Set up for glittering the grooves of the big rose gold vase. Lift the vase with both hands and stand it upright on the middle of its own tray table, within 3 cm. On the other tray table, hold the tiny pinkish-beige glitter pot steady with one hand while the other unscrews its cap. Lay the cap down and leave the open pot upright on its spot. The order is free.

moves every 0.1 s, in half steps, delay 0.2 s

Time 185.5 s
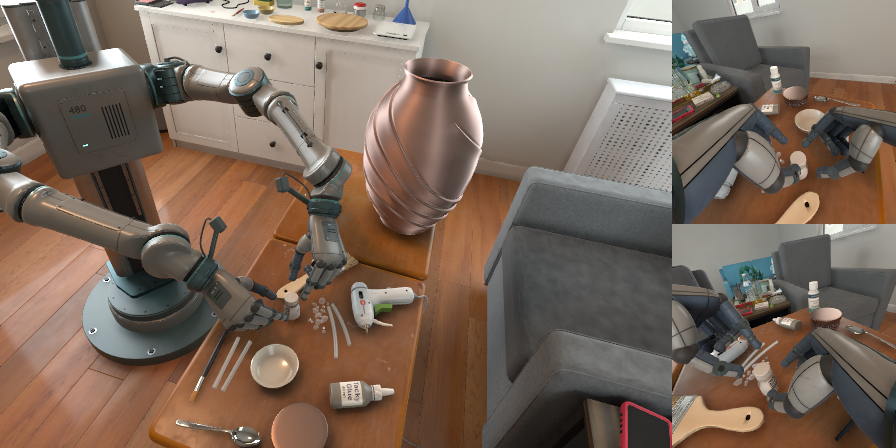C541 R480655366565567535547500412020t515520622i515575623m506536587r491531578l482532570e355605393 L490645371456587476452500588017t515478622i515427623m507464587r491468578l482468570e457599479

R516518509498500500500 L493518495
R514514507 L493516495
R511512504 L493512497
R509508504 L496508499
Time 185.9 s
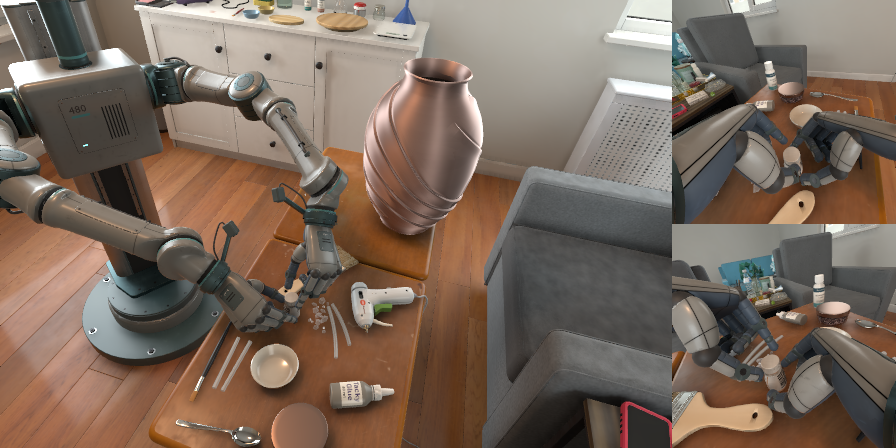C541 R484659368565568534547500412020t515520622i515575623m506536587r491531578l482532570e360608396 L488650369456587476453500588017t515478622i515427623m507464587r491468578l482468570e457601478

R507504503
R502502502 L500502500
hold
hold
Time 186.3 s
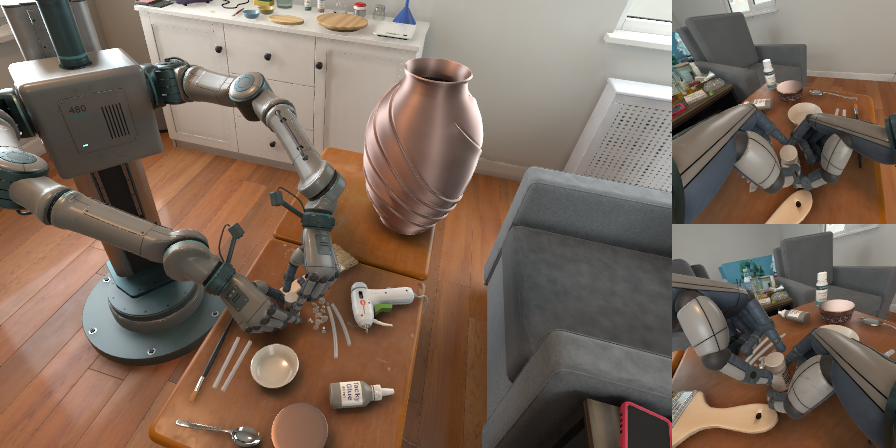C541 R486661369565568534547500412020t515520622i515575623m506536587r491531578l482532570e362610398 L487651369456587476453500588017t515478622i515427623m507464587r491468578l482468570e457601478

hold
Rt500504500i500494500
hold
Rt500504500
Rt500503499i500495499
Rt500502500i500499500
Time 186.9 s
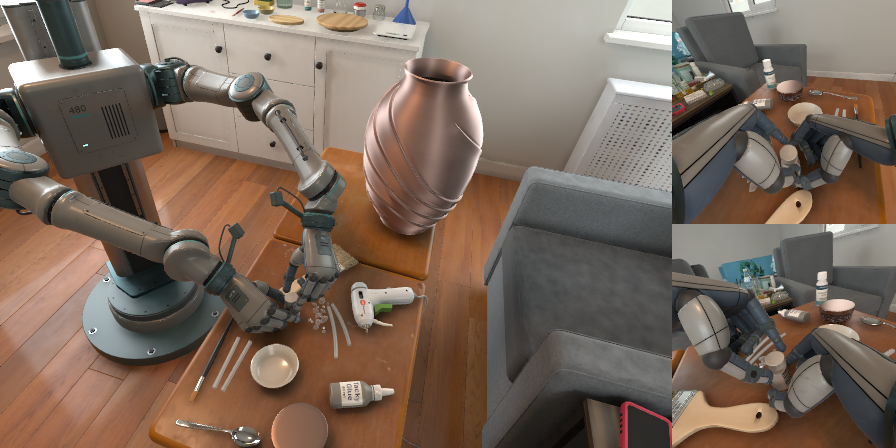C541 R486661369565568534547500412016t515523622i515571623m506536587r491531578l482532570e362610398 L487651369456586476453500588017t515478622i515427623m507464587r491468578l482468570e457601478

hold
Rt501505499i501495499
Rt501512496i502486497m500499496r500499496l501499497
Rt501513496i502485497m500498496l502499496
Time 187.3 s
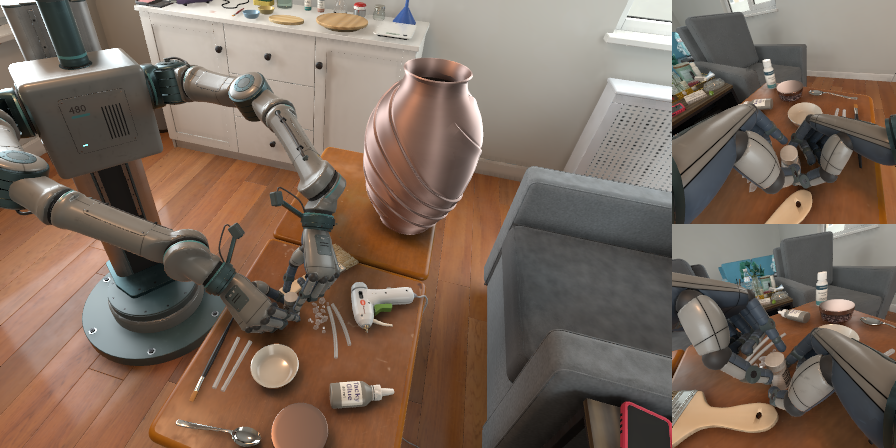C541 R486661369565568534547500412013t515525622i515569623m506536587r491531578l482532570e362610398 L487651369456587476453500588017t515478622i515427623m507464587r491468578l482468570e457601478

Rm500498496r500499496
Rt502519494i502481495m500498496r500499496l502500496
Rm500498496r500499496l501499496
Rt502516495i502483496m500499496r500499496l501499496
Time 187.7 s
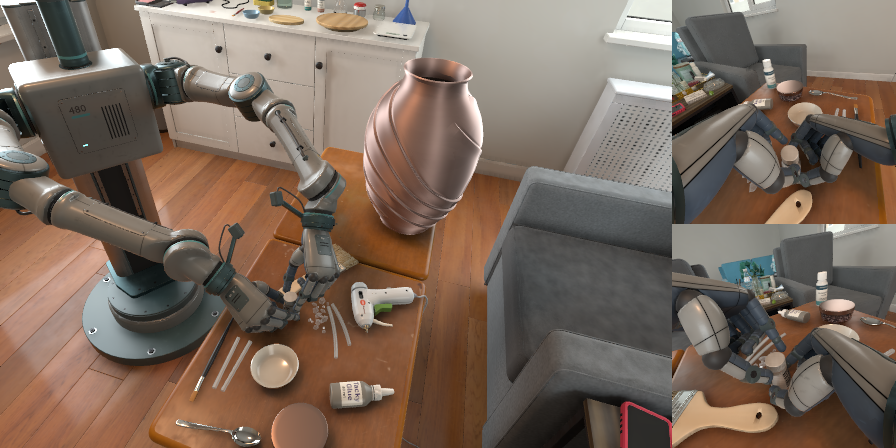C541 R486661369565568534547500412009t515526621i516566623m506534583r492530575l483531566e362610398 L487651369456587476453500588017t515478622i515427623m507464587r491468578l482468570e457601478

Rt502513496i502487497m500499496r500499496l501499496 L498502500t500495500i500506499
Rt502512497i502489498m500499496r500499496 L496502501
Rt501510497i501490498m500499496r500499496l500500498 Li500504500
Rt501508498i501491499m500499496r500499496l500501498 Lt500497499i500503500m500500499
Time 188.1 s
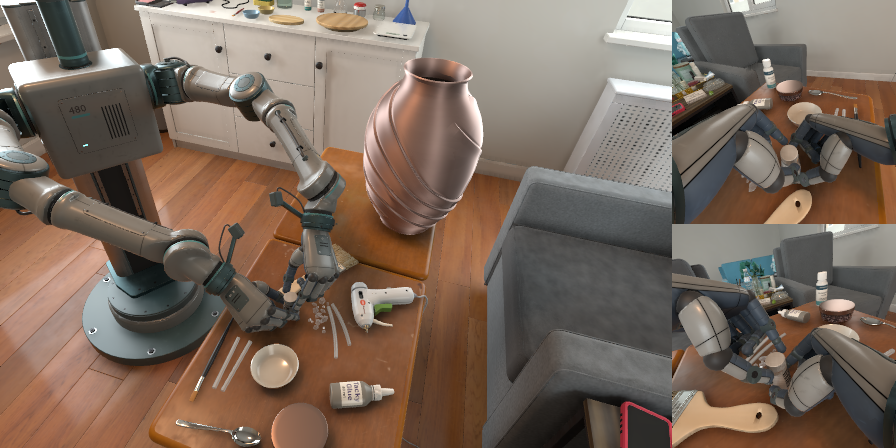C541 R486661369565568534547500412008t515526621i515566623m507533578r492529570l484530561e362610398 L487652369456587476453500588013t515476622i515431623m507464587r491468578l482468570e457601478

Rt501507499i501492499m500499496r500500496 Lt502482494i503519496m500501497r500501496l501500498
Rt501505499i501494499m500500497 Lt500493498i501507499m500500499r500500499l500500501
Rt500504499i500496499m500501499r500501498l500500501 Lt502480493i503519494m500501497r500501496l501500498
Rt500503500i500498500m500501502r500501500l500500503 Lt503473489i504526491m500502496r500501496l501501496
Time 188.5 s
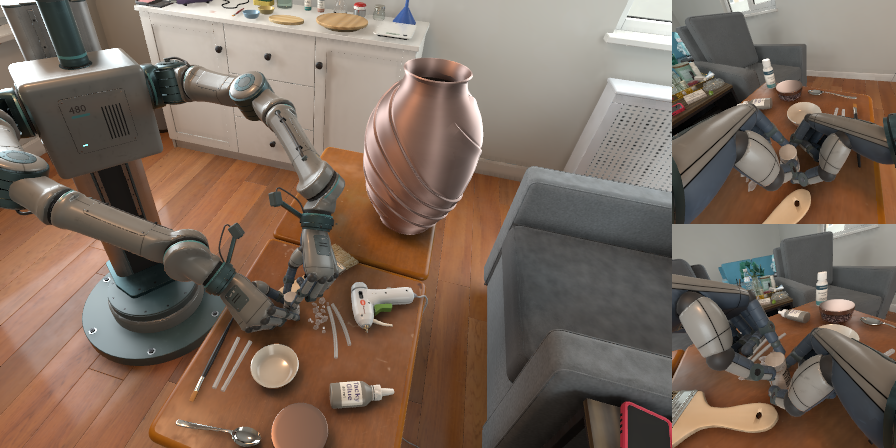C541 R486661369565568534547500412008t515525622i515566623m507531573r492528567l483531558e362610398 L487652369456587476453500588006t516471621i516436623m507465585r491469577l482468569e457601478

Rt500502500i500498500m500501505r500501502l500500505 Lt502478492i503521494l502501496
Rt500501500i500499500m500501506r500501504l500501506 Li503520494m500502496r500501496l502500496
Rm500502506r499501504l500501506 Lt502484495i502515496m500501496r500501496l501500496
Ri500499500m500502505r499501503l500501505 L500500500500494500500t502490497i502510498m500501496r500501496
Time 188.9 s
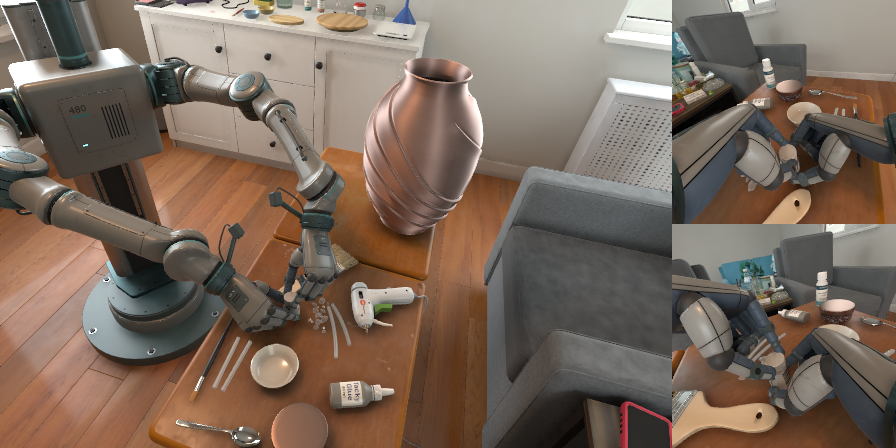C541 R486661369565568534547500412010t515525622i515568623m507533575r492529568l483531561e362610398 L487652369456587476453500588004t515470621i515436622m507466582r491470574l483469565e457601478

Rt500501500m500501504r500500503l500501504 L498500502500482500500t501495499i500504499m500501496r500501496l500501496
Rm500501503r500500502 L499498504500470500500t501501500i500498500m500501496r500501496l500500498
Rm500501502l501500503 L499498504500458500500t501498500i500501500m500499499r500500497l500500501
Rt501500500m500501502r500500501 L499500504502452500500t501494498i501506499m500499501r500499499l500500503
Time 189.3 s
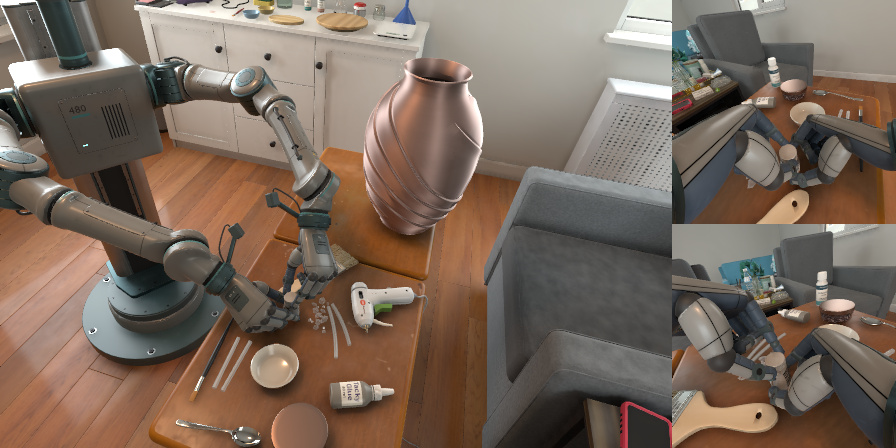C541 R486661369565568534547500412011t515525622i515568623m507534582r492530574l482532566e362610398 L487652369458586472445500584005t515471621i515435623m507468577r492471570l483469560e458598480

L499500504502450500500t502487496i502513497m500499501
Rl500501501 L499498504500450500500t502483494i503518495m500500498r500500497l501500500
Rl500501501 L498498502500448500500t502484495i502516496m500501496r500500496l501500498
Rt500501500m500500501 L498498502502452500500t502479492i503520494m500501496l501500497
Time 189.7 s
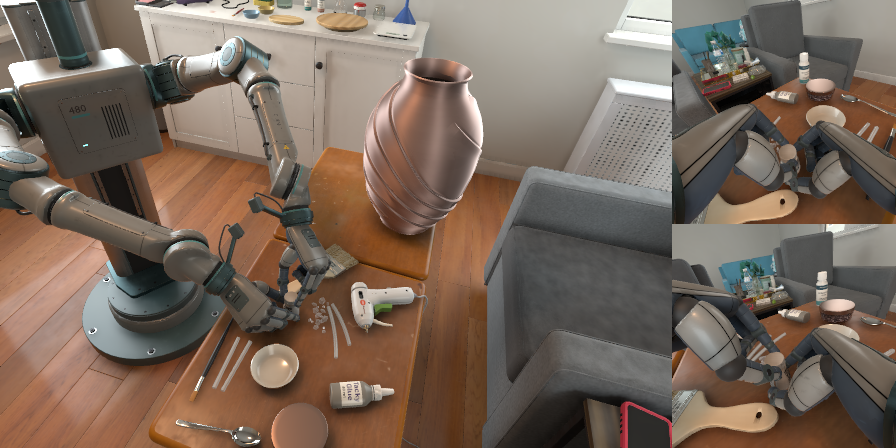C541 R486661369565568534547500412012t515524622i515568623m507535584r492530576l483531568e362610398 L487652369470587460420500560005t516471621i516435622m507467577r492470569l483469561e452583480

R500500498t499503500i500498500 L496500501502462498500t502475490i503524493m500500496r500500496
L496502499500476498500t502476491i503523493m500500497r500500496
L498502498500490500500t502481493i503519495m500500497l501500499
Rt501502499 Lt502489497i502511498l501500499
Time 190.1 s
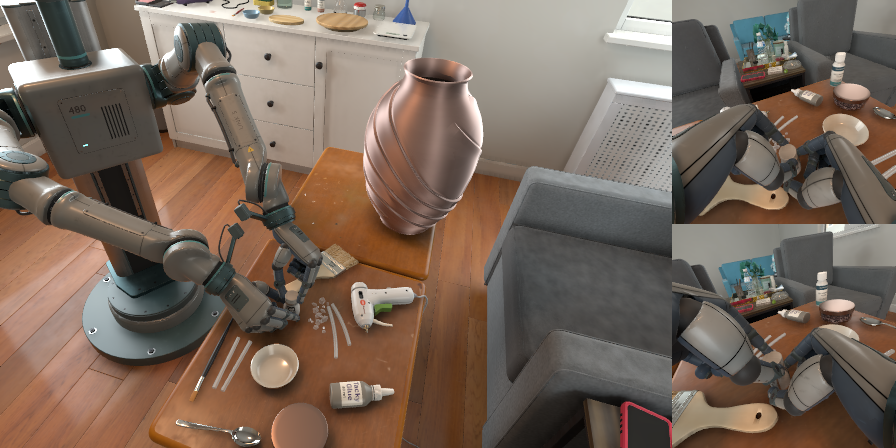C541 R486661369565568534547500412012t515524622i515567623m507535584r492530576l482532568e362611398 L487651370483587453406500534003t516470621i515436622m507467572r492471566l483469558e433571468

Lt502492498i501507499r500500498
Lt501498499i500502499
Lt500501500i499497500m500500505r499500502l501500504
Lm500499509r499499506l500499508
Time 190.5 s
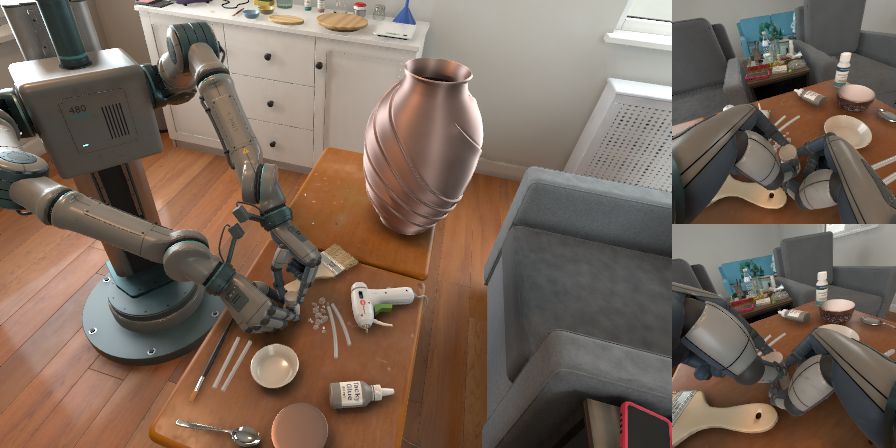C541 R486661369565568534547500412012t514525622i515567623m507535585r492530576l482532568e362611398 L487651369485586452405500530005t516471622i516436623m507467570r492471564l483469556e430571466

L500502500m500498511r499499508l500499509
Lt499498500i500502500m499498508r500499507l500499508
Li500502500m499498506r500499504l500499506
Lr500499502
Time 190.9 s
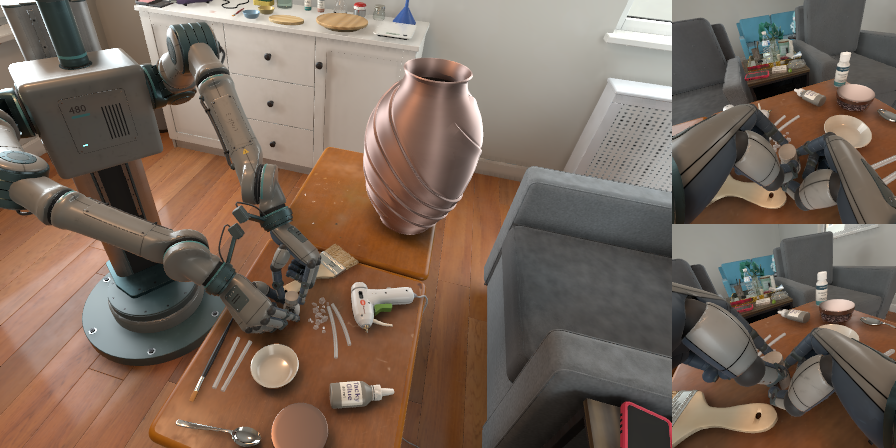C541 R486661369565568534547500412012t515525622i515567623m507535585r492530576l482532568e362611398 L487652369485587452405500530008t516472622i515433623m507466580r492470572l483469564e430571466

Lt500499500
Rr499500500 Lt501497499i501503499m500500501r500500501
Rt500501500i500499500r499500500 Lt501492498i501508499m500500499r500501499
Rt500499500i500501500r501500500 Lt502486496i502513497m501501496r500501496l501500497
Rt500496500i500504500r501500500 Lt502477492i503523494l501501496
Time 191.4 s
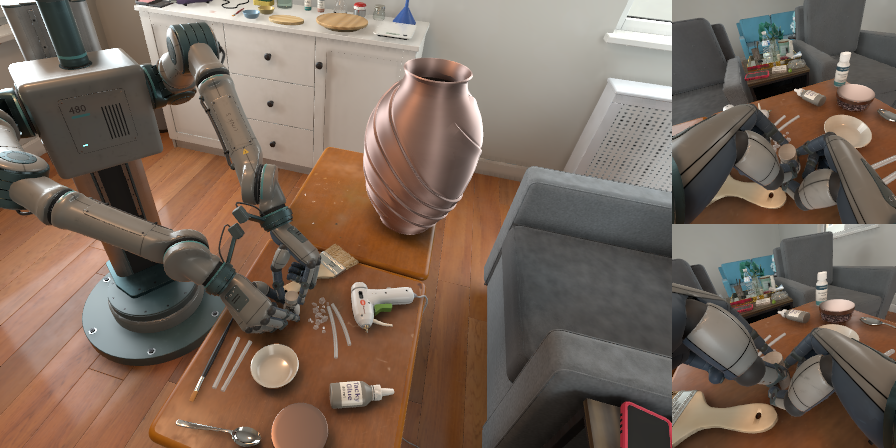C541 R486661369565568534547500412012t515525622i515567623m507535585r492530576l482532568e362611398 L487652369485587452405500530008t515472622i515434623m506465584r492469576l482468568e430571466

Rt500497500 Lt504468485i506533488m500501496r500501496
Rt500499500i500504500 Lt503472488i505528491m500501496r500501496l501500496
Rt500501500i500502500m500500501r499500500l500500501 Lt502481493i503518495m500501496r500501496l501500496
Lt501490497i501509498m500501496r500501496l501500496
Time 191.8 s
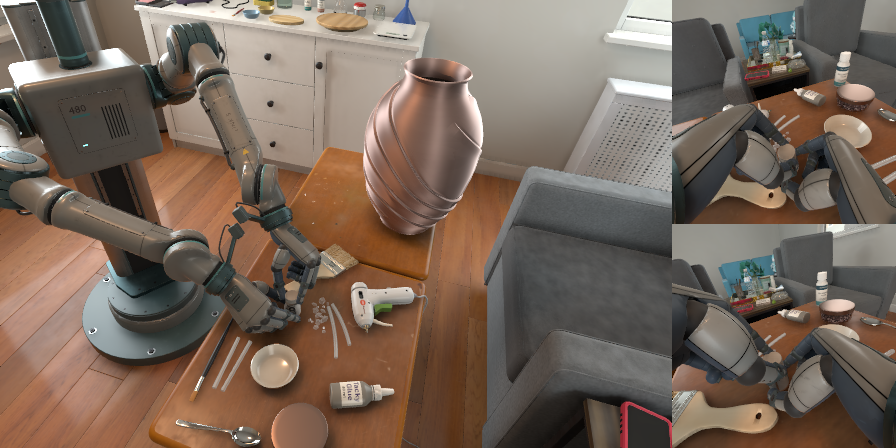C541 R486661369565568534547500412015t515522622i515570623m507535585r492531576l482532568e362611398 L487652369485587452405500530004t515470622i515436622m507466580r492470573l483469564e430571466

Lt501499499i500499500m500501496r500501496l501500496
Rt500501500 L500500500500510500500t501501500i500499500m500501498r500500497l501500500
Rm500501501r500500501l500500501 L502500500500524500500m500500503r499499502l500500505
Rl500501502 L504500499500538500500t500495499i500505499m500499506r499499504l500499507
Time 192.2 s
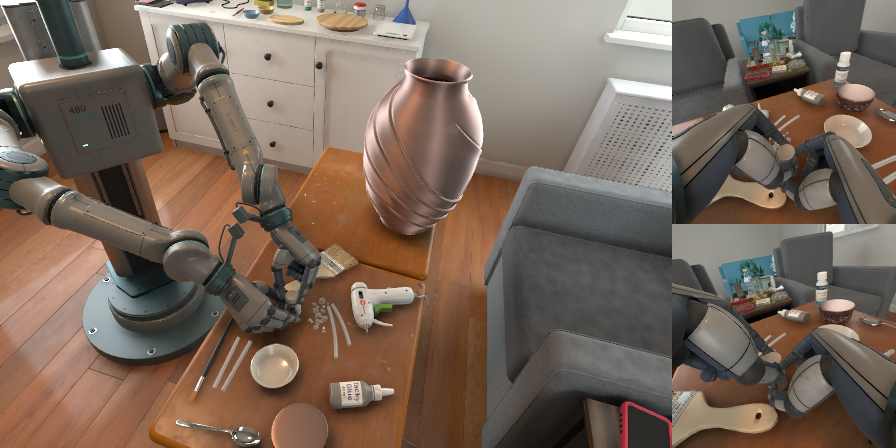C541 R486661369565568534547500412016t515522622i515572623m507535585r491531577l482532569e362611398 L487652369485587452405500530004t515470622i515435623m507467576r492471569l483469560e430571466

Rr500501501 L504500499500548500500t501490497i501510498m500499504r500499502l500499504
L506498499500550500500t501484495i502515497m500500499r500500497l501500500
L508498498500550500500t502479492i503521495m500501496l501500497
L505498497498552500500t503476490i504525492m500501496r500501496l501500496
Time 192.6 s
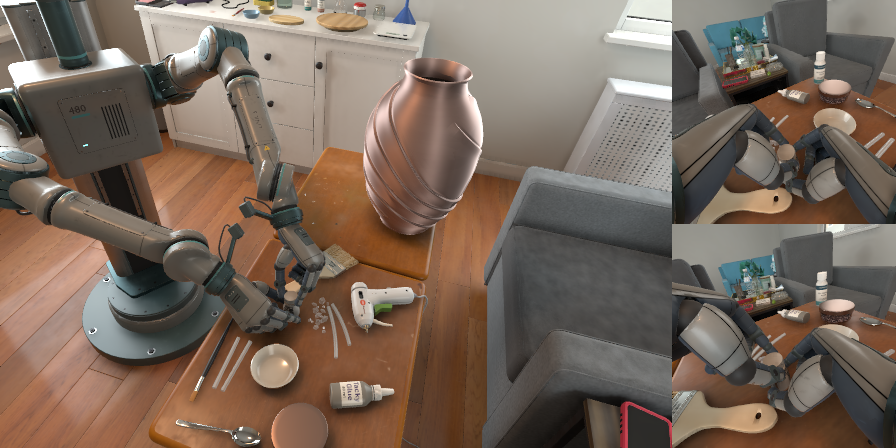C541 R486661369565568534547500412016t515523622i515572623m507536586r491531578l481532570e362611398 L486652369475587457413500549006t516471622i515434622m507467579r491470572l483469563e446577476

L504500497498550500500t503477491i504523493m500501496r500501496
L502502498498540502500t502485495i502514497m500501496r500500496l500500496
Rt500501500i500497500 L499500496500530502500t501494498i501504499m500501496r500500496
Rt501511497i501487498m500499499r500499498l501499499 L497500496500518500500t500501500i499498500m500500497r500500496l500500499
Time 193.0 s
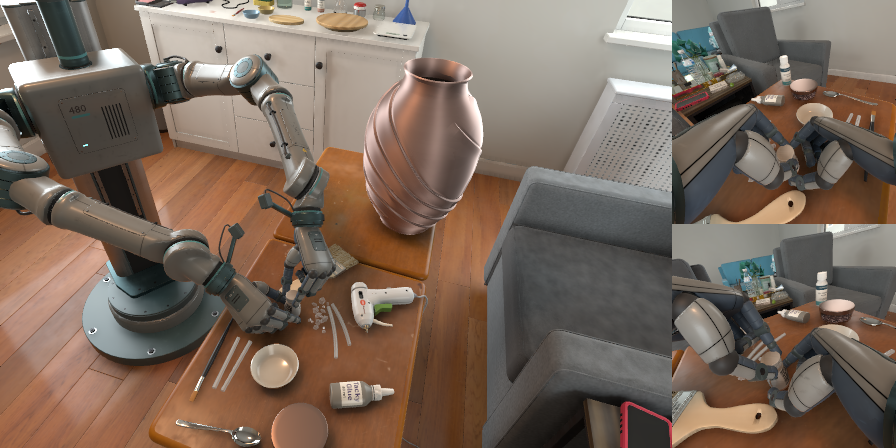C541 R486661369565568534547500412016t515523622i515572623m507536586r491532578l481533570e362611398 L487651369462587469437500578003t515470621i516437622m507467575r492471568l483469559e458595481

Rt500504500i500496500m499500500r500500499l501500500 L498500498m500499504r500500502l500500505
Rt501514496i502485497m500499498r500499498l501500499 Lt500498500i500502500m500498508r499499506l500500509
Rt502525491i504474493m500498496r500499496l501499496 Lt501493498i501507499m500498508
R500500500t503527489i505471491l502499496 Lt501488496i502513497m500499502r500499500l501500503
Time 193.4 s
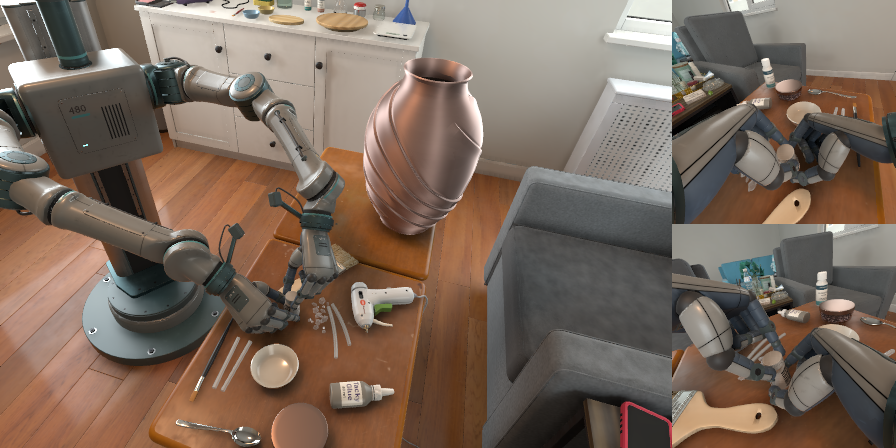C541 R486661369565568534547500412011t515526622i515568623m507536586r491531578l482532570e362611398 L487652369456587477453500589006t515472622i515434623m507468572r492471565l483469557e457601478

Rt503522492i504476493m500498496r500499496l502499496 Lt501487496i502513497m500501496r500501496l501500498
Rt502517494i503482495m500498496r500499496l502500496 Lt501489497i502511498r500501496l501500497
Rt502512496i501487497m500499496r500499496l501499496 Lt501487496i502512498m500501496r500501496l501500497
Rt501509497i501491498m500499496r500499496l501499496 Lt501486495i502513497m500501496r500500496l501500497
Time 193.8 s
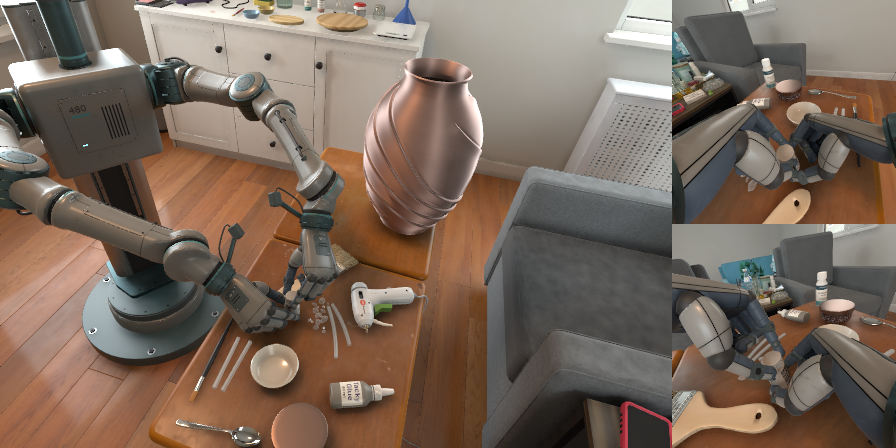C541 R486661369565568534547500412008t515527621i516566623m507534582r492530574l483531566e362611398 L487652369456587477453500588004t516470621i515436622m507466577r492470570l483469562e457601478

Rt501508498i501492499m500499496r500499496l500499496 Lt501489497i501510498m500500496r500500496
Rt501512497i501488498m500499496r500499496 Lt500493498i500507499r500500496
Rt501517495i502482496m500499496r500499496l500501498 Lt500495499i500505499m500500499
Rt501511497i501488498m500500496r500500496 Lt500497499i500503499m500500501r500500499l500500501
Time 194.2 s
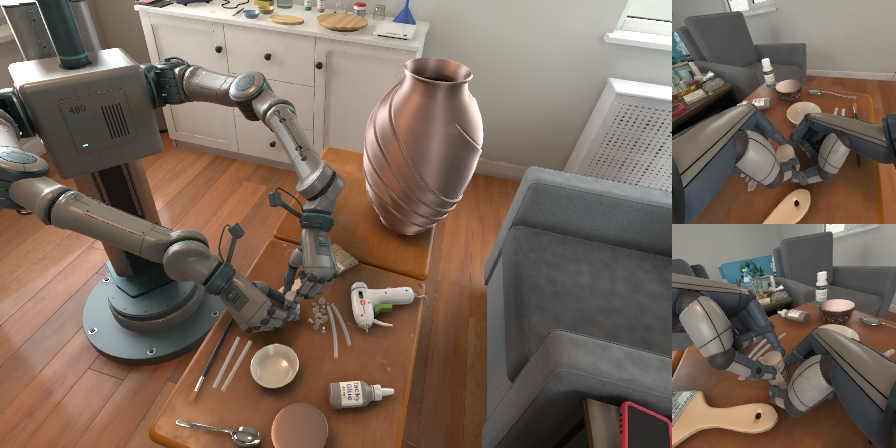C541 R486661369565568534547500412008t515527621i516567623m507533578r492529571l484530561e362611398 L487652369456587477453500588003t516470621i516436623m507468573r492471567l483469558e457601478

Rt501508498i501493499r500500496l500501499 Lt500498500i500501500m500500501r500500501l500500501
Rt501506499i501495499m500501498 Lt500500499i500499500
Rt501504499i500497499m500501500r500501498l501500502 Lt500502499i500497500
Rt501503500i500498500m500501503r500501501l501500504 Lt500504499i500495500
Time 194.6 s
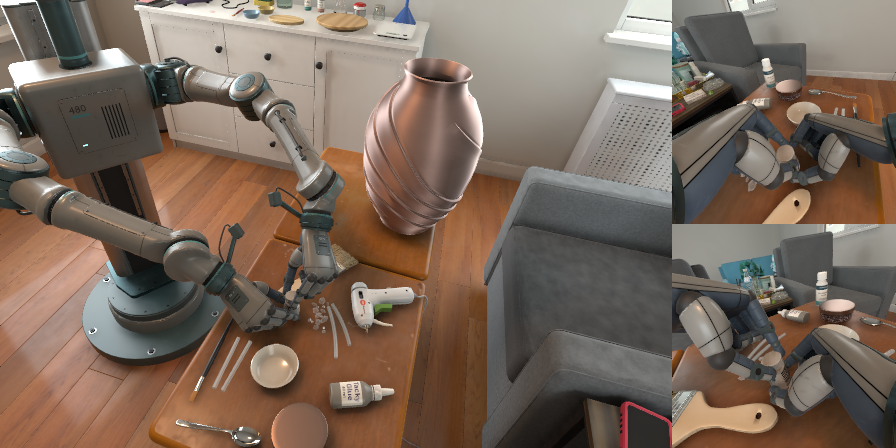C541 R486661369565568534547500412008t515526622i515566623m507532572r492528566l483531557e362611398 L487652369456587477453500588005t516471622i515435623m507467571r492471565l483469558e457601478

Rt501505499i501496500m500501505r500501503l500500505 Lt500505500i500493500m500498504r500500503l500500502
Rt501511497i502489498l500500505 Lt500503501i500496500m499498510r500500505l500499509
Rt502517495i503482496m500500501r500500499l500500502 Lm499499507r499498508l500499506
Rt501512497i501487498m500499497r500500496l501500498 Lm500499504r499498507
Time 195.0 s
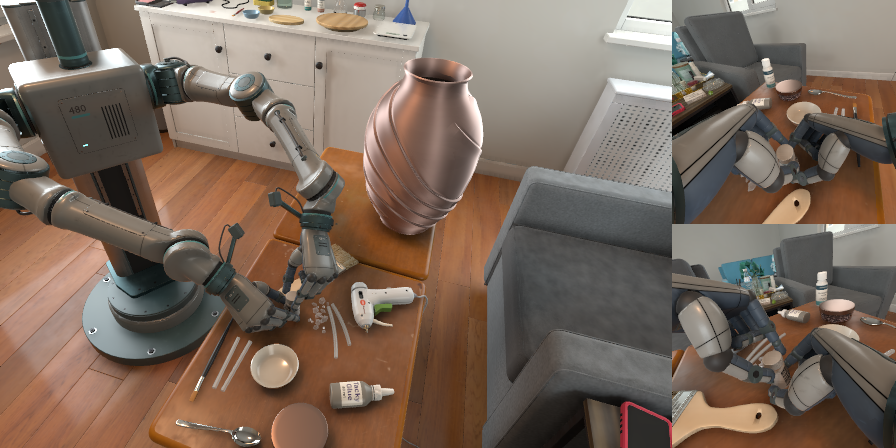C541 R486661369565568534547500412010t515526622i515568623m507533574r492529567l483531559e362611398 L487652369456587477453500588010t515474621i515431623m507467572r492471566l483469558e457601478

Rt501510497i501490498m500499496 L502500502m500499506r499498505l500500505
Ri501490498m500499496r500500496l501500497 Lr500499504l500499506
Rt501507498i501494499m500500497r499500496 L502500502m500499505
Rt500505499i500497500m500500499r499500498l501500500 Lm500499503
